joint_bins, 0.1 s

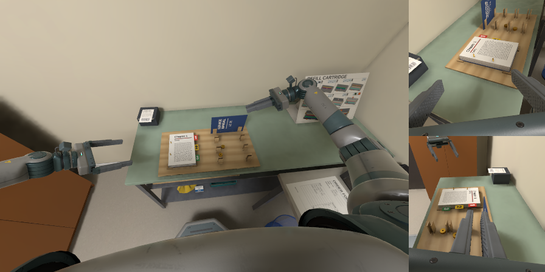R joints 39 50 -30 75 -60 82 -70, 640 -310 240, 9 90 -42, 98 -16 -14, 15. L joints 81 79 -119 112 -18 19 -103, 513 309 166, 40 -75 -53, -88 -47 0, 128. Torso joints 821. Base. Head -8 53. Camera 128 -10 737, 59 -8 -80, -14 -99 0

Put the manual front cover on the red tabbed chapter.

136 122 124 107 122 137 108 29 128 128 128 128 128 128 128 255 128 128 128 128 128 128
